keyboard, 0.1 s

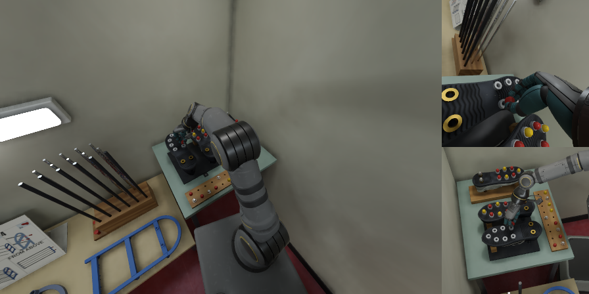R -189 526 507, 1 100 0, -92 1 38, 10, tips 13 27 104, 20 50 105, 5 50 105. Base. Camera 1490, 0 75 66, 100 0 0

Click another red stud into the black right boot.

> d1 w1 x10
